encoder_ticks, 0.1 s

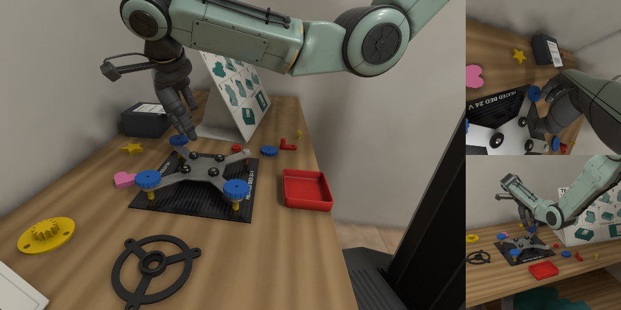R joints 6 31 72 -35 -107 54, 621 -166 94, -36 6 -93, 21 -97 -14, 52, tips 20 21 149, 31 92 151, 8 91 150, -13 48 80. Torso joints 664. Camera 611 375 317, -16 -86 -48, -99 17 2
2120,2404,2865,1647,834,2663,52,20,21,149,31,92,151,8,91,150,-13,48,80,664

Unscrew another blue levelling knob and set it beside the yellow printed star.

2125,2428,2814,1634,818,2872,51,20,21,149,31,91,150,8,91,150,-13,48,80,664
